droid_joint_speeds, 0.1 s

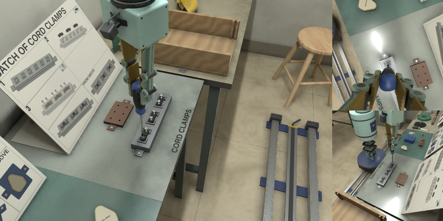R joints 40 37 101 0 43 -102, 623 -502 212, 0 0 -100, 88 -47 0, 32. Torso joints 146. Camera 394 28 726, 21 -67 -71, -96 -29 0

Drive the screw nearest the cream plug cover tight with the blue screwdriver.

[-0.01, -0.01, 0.02, -0.01, -0.01, 1.52, 1.00, 0.000]
